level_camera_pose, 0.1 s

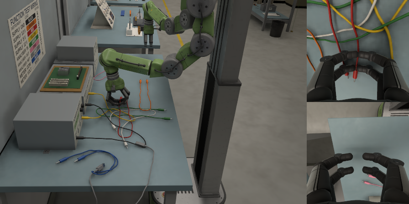R -4 687 1992, 0 100 0, 6 0 -100, 20, tips 18 -18 131, 18 18 130, -18 18 130, -18 -18 130. L -134 781 1354, 20 98 0, -98 20 -2, 0, tips 19 7 131, 18 -6 131, -18 -12 130, -18 5 130. Base. Camera 781, 2 49 87, 100 -5 0
R499672748500600500506500400020t500500500i500500500m500500500r500500500 L466695588520598500402520498000t500500500i500500500m500500500r500500500 B500500500

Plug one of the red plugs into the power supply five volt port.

L466691588511599501401511498000t500493496i500512493m500511494r500490494
